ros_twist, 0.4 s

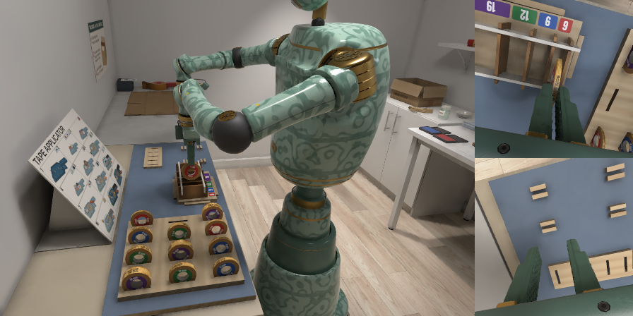R 430 -365 175, -1 -1 -100, -4 100 -1, 30. L 425 24 158, 0 1 -100, -6 100 1, 6. Base. Camera 448 947 602, -17 -89 -43, -99 17 4

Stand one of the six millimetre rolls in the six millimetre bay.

right_twist: {linear: {x: 0.000, y: 0.000, z: 0.000}, angular: {x: 0.00, y: 0.00, z: 0.00}}
right_gripper: {position: 0.030}
left_twist: {linear: {x: -0.004, y: -0.009, z: -0.005}, angular: {x: 0.00, y: 0.00, z: 0.00}}
left_gripper: {position: 0.006}
cmd_vel: {linear: {x: 0.000, y: 0.000}, angular: {z: 0.000}}
